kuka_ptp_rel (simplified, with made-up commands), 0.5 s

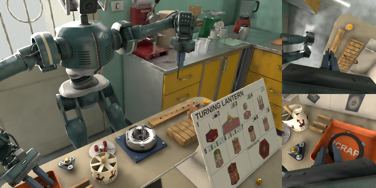R joints 36 78 -52 93 -72 37 -42, 509 -396 840, 56 42 -72, 61 -79 1, 24. L joints 126 65 -106 110 -70 101 141, 394 313 1061, 0 0 -100, 99 13 0, 5. Torso joints 350. Base. Camera 1049 -415 1456, -69 52 -51, 60 80 1

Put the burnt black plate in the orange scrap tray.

R: PTP_REL {A1 3.30, A2 2.68, A3 1.91, A4 3.14, A5 -0.88, A6 4.33, A7 4.42}
R: GRIP(22.7)
L: PTP_REL {A1 0.02, A2 0.08, A3 0.00, A4 0.05, A5 -0.01, A6 0.01, A7 -0.02}
L: GRIP(0.0)
